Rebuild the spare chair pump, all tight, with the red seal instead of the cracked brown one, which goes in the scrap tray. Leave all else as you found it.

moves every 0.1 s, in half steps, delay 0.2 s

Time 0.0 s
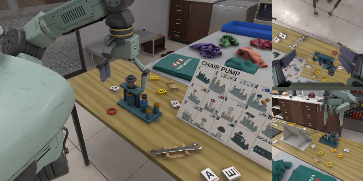C532 R489571381500600500409500541120e409547400

hold
B501502499
B502506495
B505511491
B508517486
B510523482
B512528478
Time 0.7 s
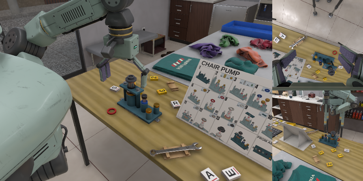C532 R488571382500600500409500542120e409547402

B514533474
B516536471
B518539469
B519540468
B519541466
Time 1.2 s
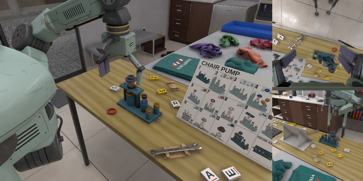C532 R486571389500600500414500550120e408547415

B520542465
B520543466
B519541467
B518540468
B516537470
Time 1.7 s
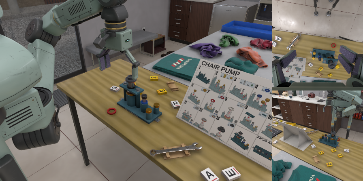C532 R484571398500600500420500561120e410547433

B515533473
B513529476
B511525480
B509520484
B507514489
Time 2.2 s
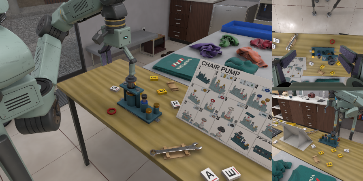C532 R483571406500600500427500568120e413547449

B504508494
hold
hold
hold
hold
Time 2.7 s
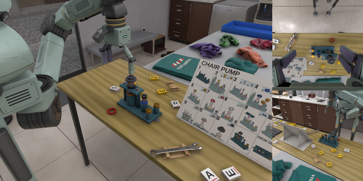C532 R482571408500600500429500570120e414547454

hold
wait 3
R502504513
R505510527500502500500
R512518555500504500500
R516524578500506500460
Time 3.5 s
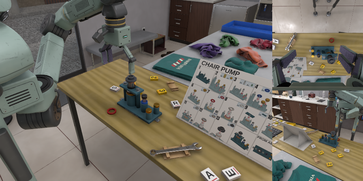C532 R482571408500600500429500570120e414548455

R518528597500508500460e488542522
R521530606500508500460e472520509
R521532606502508500460e473512503
R519534603502508498460e474502497
R518538589502506498460e482506501
